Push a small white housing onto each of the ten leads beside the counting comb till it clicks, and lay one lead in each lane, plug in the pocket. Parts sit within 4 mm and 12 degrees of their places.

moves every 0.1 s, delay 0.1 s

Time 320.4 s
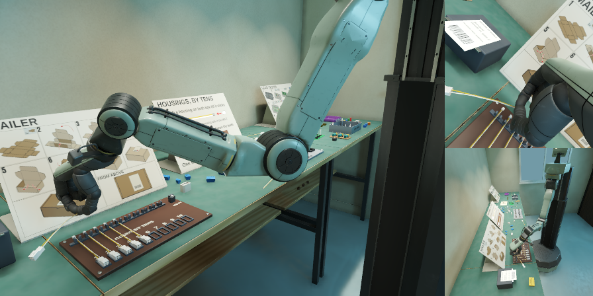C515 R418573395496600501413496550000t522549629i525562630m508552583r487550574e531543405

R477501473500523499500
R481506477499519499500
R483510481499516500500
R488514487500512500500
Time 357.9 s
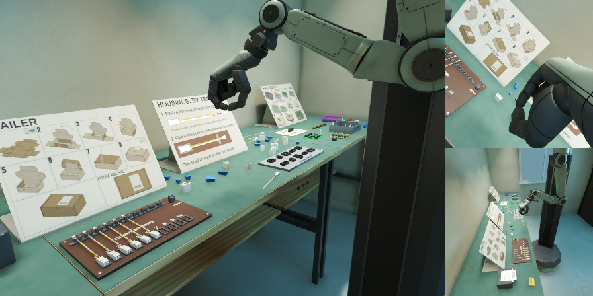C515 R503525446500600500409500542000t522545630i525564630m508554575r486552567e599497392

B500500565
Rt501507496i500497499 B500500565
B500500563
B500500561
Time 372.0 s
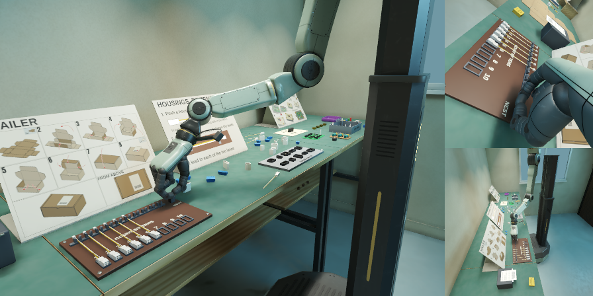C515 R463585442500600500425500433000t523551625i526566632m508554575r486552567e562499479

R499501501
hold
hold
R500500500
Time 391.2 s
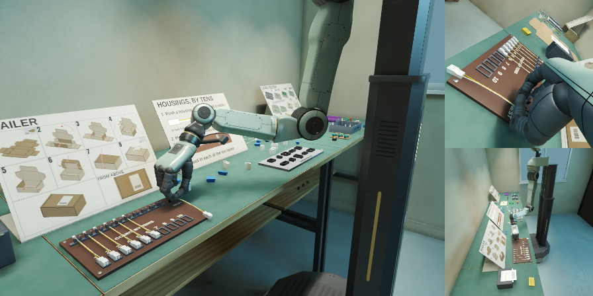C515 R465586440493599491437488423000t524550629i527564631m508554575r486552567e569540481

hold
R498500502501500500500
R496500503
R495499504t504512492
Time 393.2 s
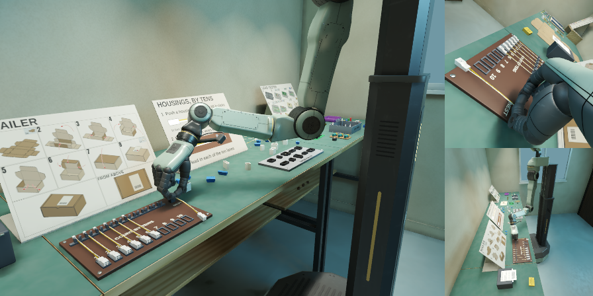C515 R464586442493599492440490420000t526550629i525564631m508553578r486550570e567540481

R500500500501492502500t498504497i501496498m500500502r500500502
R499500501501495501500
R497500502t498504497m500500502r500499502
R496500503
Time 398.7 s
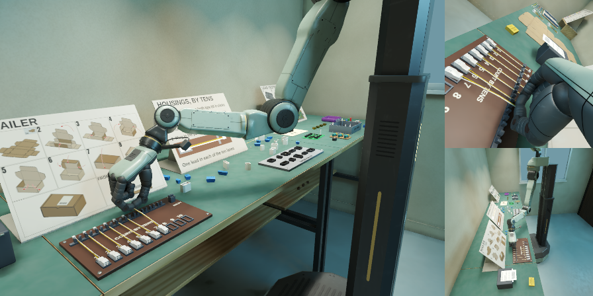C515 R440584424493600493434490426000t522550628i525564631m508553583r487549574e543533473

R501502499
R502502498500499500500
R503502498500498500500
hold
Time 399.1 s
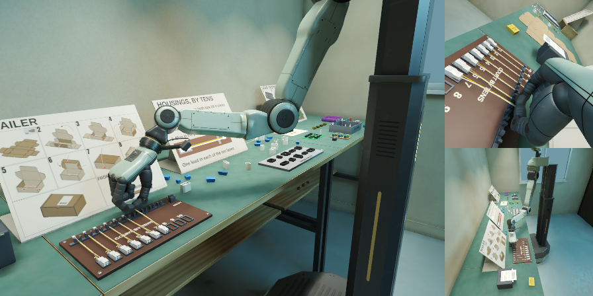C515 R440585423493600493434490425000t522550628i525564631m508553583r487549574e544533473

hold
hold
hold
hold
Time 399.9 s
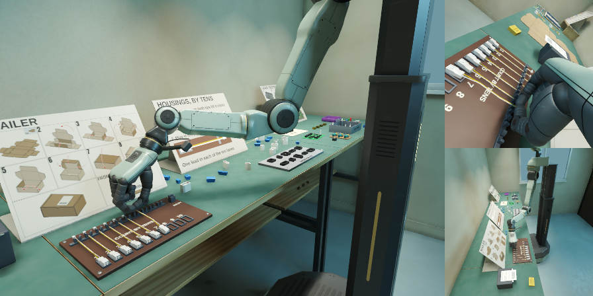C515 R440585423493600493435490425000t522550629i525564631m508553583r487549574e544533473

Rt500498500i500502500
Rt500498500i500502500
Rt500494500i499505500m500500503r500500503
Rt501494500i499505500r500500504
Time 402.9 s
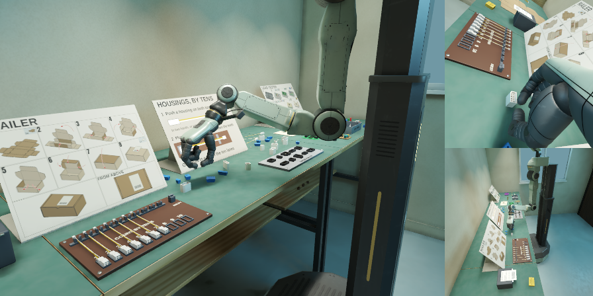C515 R482574477500599490412495452001t522542629i524571631m508552589r487549579e585541482

R533496547500508496500
R532496545500508496500
R531496544500507496500
R530496543500507497500
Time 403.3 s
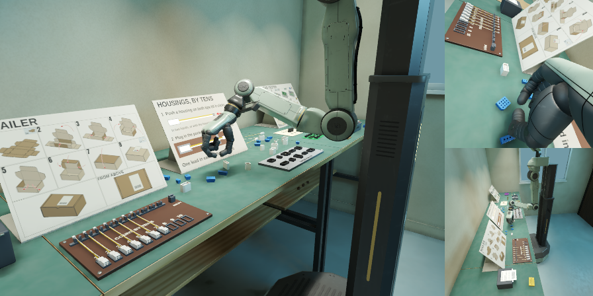C515 R497572497502599488407498463001t522542629i524571631m508552589r487549579e593540477

R530497542499507497500
R530497542499507496500
R529496542500507496500
R530496542500508497500
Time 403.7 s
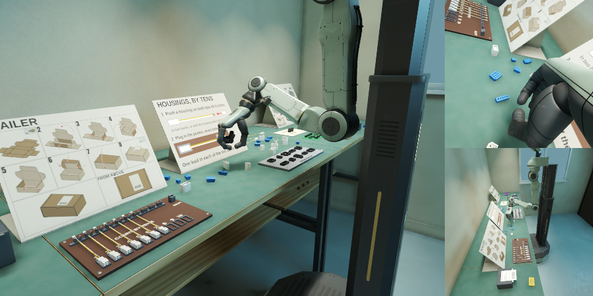C515 R511570515504599485403500474001t522542629i524571631m508552589r487549579e591540473

R532496542500508497500
R534496541500508497500
R538498535501509498500
R542500529503511499500
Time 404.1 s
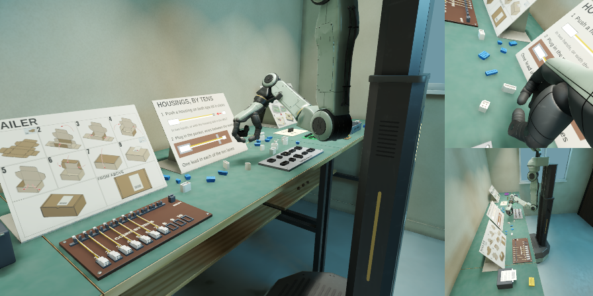C515 R527568532503599484401501487001t522542629i524571631m508552589r487549579e586541476

R545501522505511500500
R545502517506511500500
R544503514506511499500
R543503514505511499500
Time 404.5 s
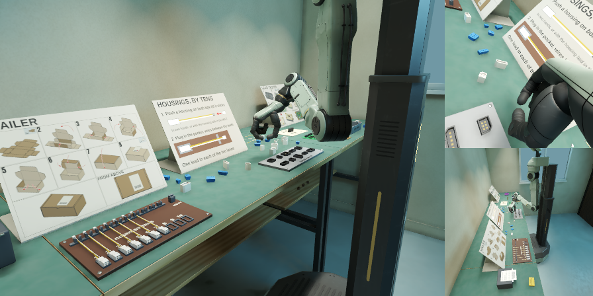C515 R544568540500599489400500502001t522542629i524571631m508552589r487549579e584540470

R543503513505511499500
R544503514506511499500
R545504516505512499500
R547506519504512499500
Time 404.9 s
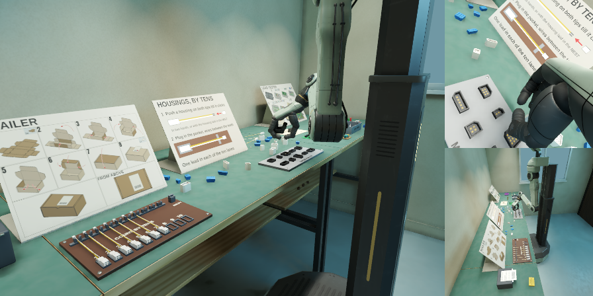C515 R566570547497600498402498522001t522542629i524571631m508552589r487549579e579540467

R548508525503512498500
R550510531502512497500
R550512534500511498500
R549512537499511498500
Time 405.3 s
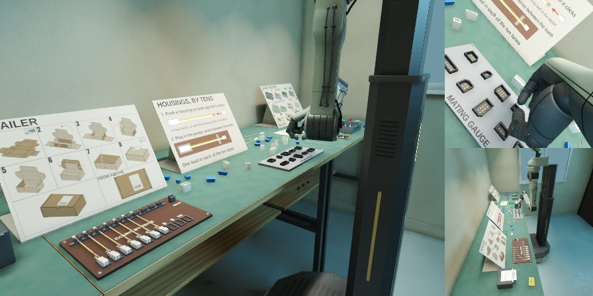C515 R588574557498600502408497539001t522542629i524571631m508552589r487549579e578540475

R548512538500511498500
R548513537500511498500
R545512534499510498500
R539511530500508499500
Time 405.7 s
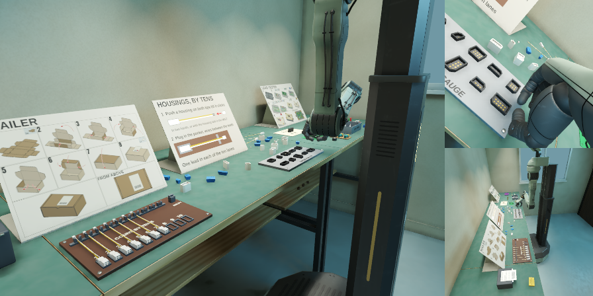C515 R606578571499600500415499552001t522542629i524571631m508552589r487549579e588540490

R528511522501506499500
R517512513500504498500
R508508506
R503503503501501499500
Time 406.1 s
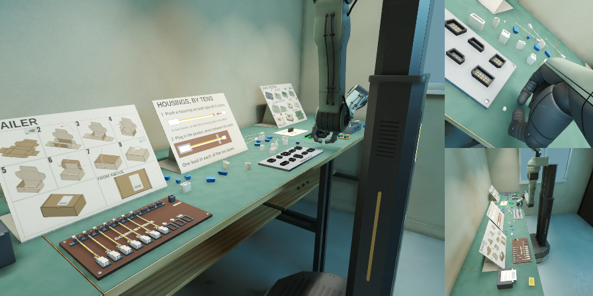C515 R620584580500600499420500560001t522542629i524571631m508552589r487549579e595539499

hold
hold
R495506495
R490513490
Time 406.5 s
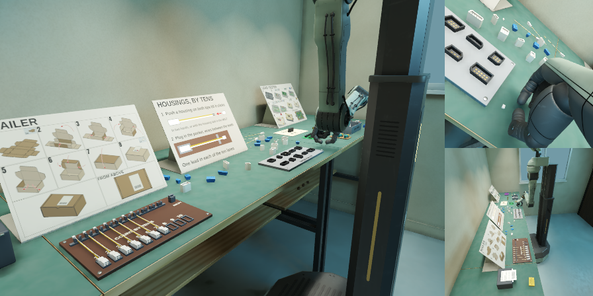C515 R620585581500600500421500561001t522542629i524571631m508552589r487549579e595539499

R491515492500499500500
R495514496
R498509499
hold
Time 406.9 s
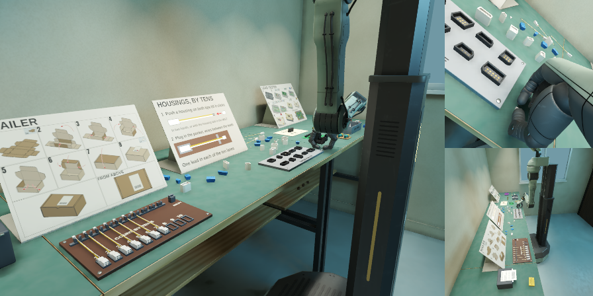C515 R617591578500600500420500560001t522542629i524571631m508552589r487549579e592539496

hold
hold
Rt500503500i501496500
Rt500505500i501495500
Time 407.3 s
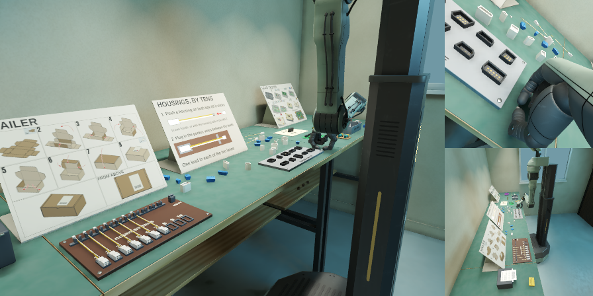C515 R617591578500600500420500560001t522542629i524571631m508552589r487549579e592540496

Ri501495500
Rt500504500i500495500
Rt500503500i500496500
Rt500500499i500498498
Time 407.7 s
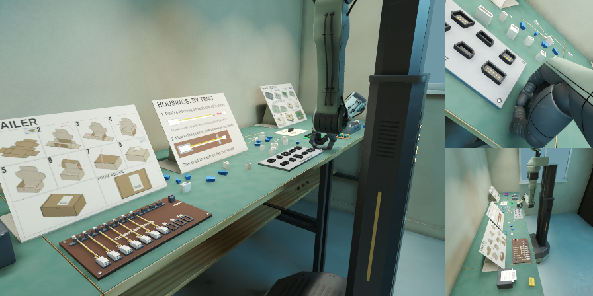C515 R617591578500600500420500560000t522546629i525566632m508553589r487549579e592540496

Rt501503497i501496497m500500498r500500498
Rt501505496i501495496m500500496r500500496
hold
Rt501506497i501494497m500500496r500500497
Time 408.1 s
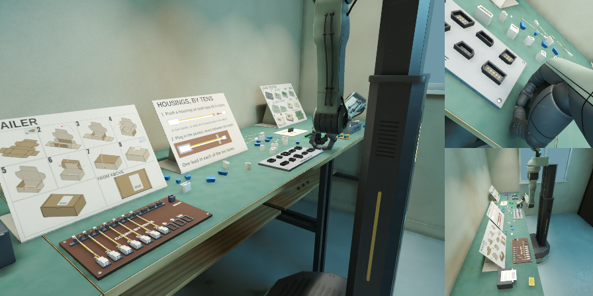C515 R617591578500600500420500560000t522545628i525565631m508553586r487549576e592540496

R500493499m500500496r500500497
R500480499m500500496r500500497
R490472495500499500500m500500496r500500497
R472473487499496500500m500500496r500501497
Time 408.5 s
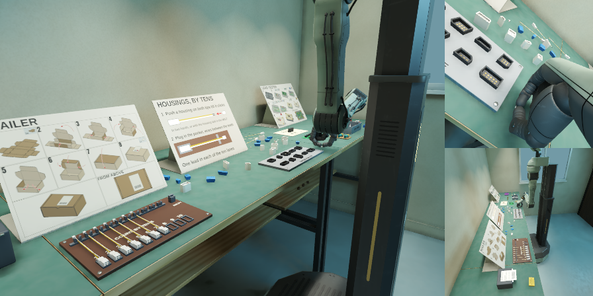C515 R616585577500600500420500560000t522545629i525565631m508553581r487549573e592540496

R457478479497493500500
R449481474497491500500m500501497r500501497
R445484473497491500500
R444485473496491500500
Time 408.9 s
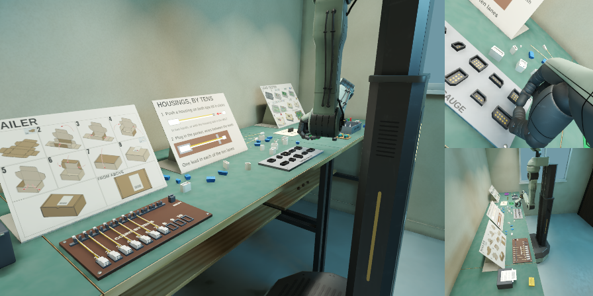C515 R597576568502600497414503551000t522545629i525565631m508553577r487550569e586541488

R445485473496491500500m500500499r499502499
R445484473497491500500
R447485474497491501500
R450486475497492501500
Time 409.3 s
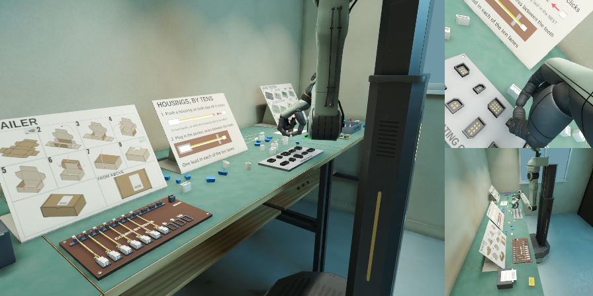C515 R572569557504600493408507539000t522545629i525565631m508554576r486552568e581541478

R452487476497492501500
R454487477497492501500
R455487478497493501500
R457489478498493500500
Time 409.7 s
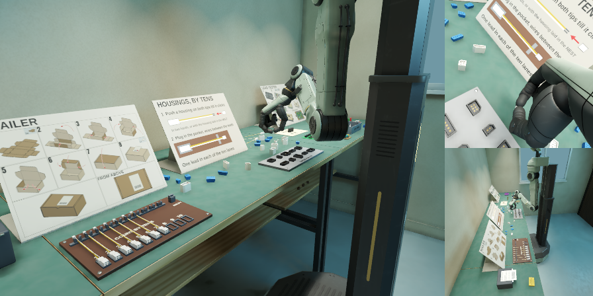C515 R551563547507599490404509527000t522546629i525565631m508554576r486552568e583540473

R460492478499492499500
R462494477500492498500
R467497477501492497500
R471502476503492496500
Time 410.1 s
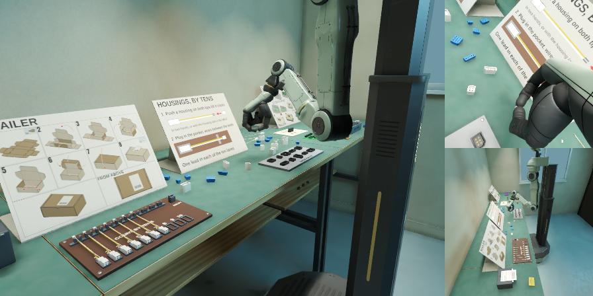C515 R534559538512599490402514515000t522546629i525565631m508554576r486552568e585540474

R473504476504491496500
R474505475503491496500
R476505473503493495500
R477505471503495495500
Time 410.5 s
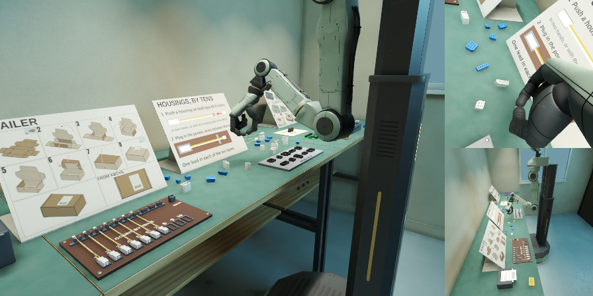C515 R522561528522598497402522504000t522546629i525565631m508554576r486552568e588540476

R477504469502496496500
R478502463499499497500
R478498456496504498500
R478496451494508499500
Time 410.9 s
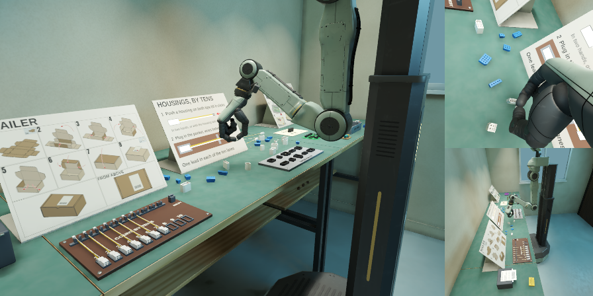C515 R513562513529596499404529501000t522546629i525565631m508554576r486552568e589541478

R478494447491511500500
R480496446491512501500
R481501448494510503500
R482507452496509505500
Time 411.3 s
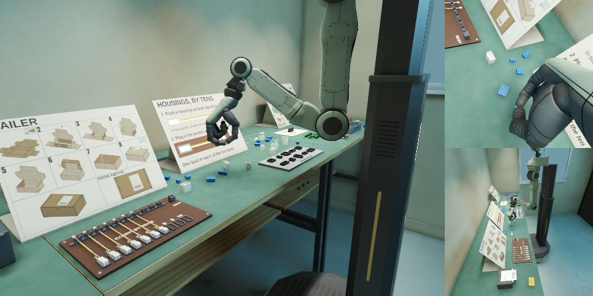C515 R502560490528595486405530513000t522546629i525565631m508554576r486552568e588541481

R484513458499507506500
R486518462503505507500
R486521464504505508500
R486522465505504509500
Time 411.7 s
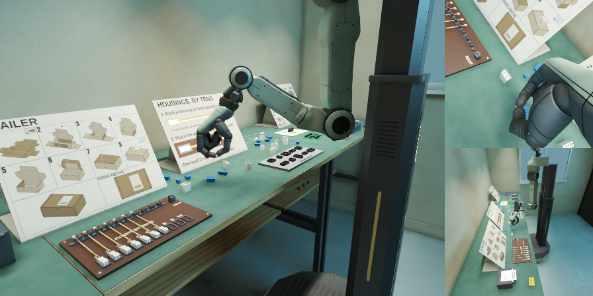C515 R494567471518597486405521523000t522546629i525565631m508554576r486552568e591540483

R487523465506503509500
R487525465506503509500
R486528465506503509500
R488529469505503508500
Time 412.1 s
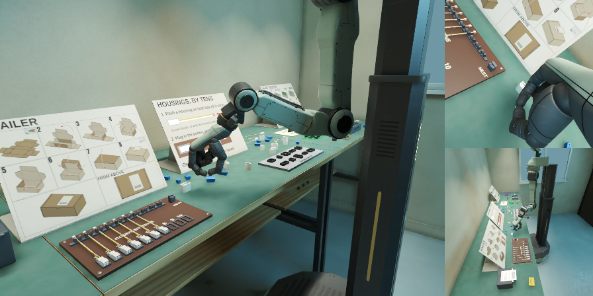C515 R487577457506600496405507529000t522546629i525565631m508554576r486552568e592540486

R493526481503501505500
R497520492501500502500
R499511499
hold
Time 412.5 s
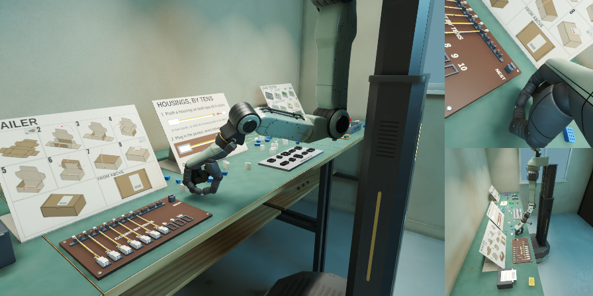C515 R484587450500600501405500531000t522546629i525565631m508554576r486552568e589541486

hold
hold
R500507500
R500513500
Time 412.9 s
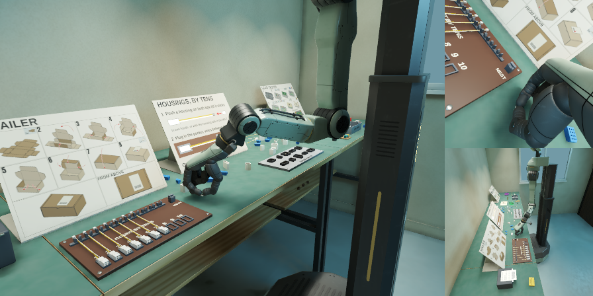C515 R484588450500600500405500531000t522546629i525565631m508554576r486552568e589541486

R501510500
hold
hold
hold
